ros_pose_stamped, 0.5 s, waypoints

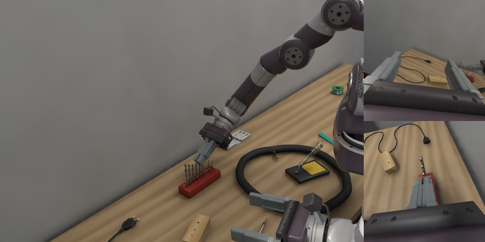R 548 29 100, 22 81 -54, 97 -25 1, 3. L 247 368 251, 100 5 -7, 5 -100 7, 94. Camera 13 945 796, 48 -75 -46, -86 -51 -7
right_pose: {position: {x: 0.5480, y: 0.0285, z: 0.0995}, orientation: {x: -0.692, y: -0.539, z: -0.384, w: 0.289}}
right_gripper: {position: 0.0034}
left_pose: {position: {x: 0.2470, y: 0.3681, z: 0.2511}, orientation: {x: 0.730, y: 0.042, z: 0.682, w: 0.008}}
left_gripper: {position: 0.0940}

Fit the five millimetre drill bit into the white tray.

right_pose: {position: {x: 0.5480, y: 0.0285, z: 0.1355}, orientation: {x: -0.692, y: -0.541, z: -0.380, w: 0.289}}
right_gripper: {position: 0.0003}
left_pose: {position: {x: 0.2464, y: 0.3674, z: 0.2514}, orientation: {x: 0.730, y: 0.041, z: 0.682, w: 0.007}}
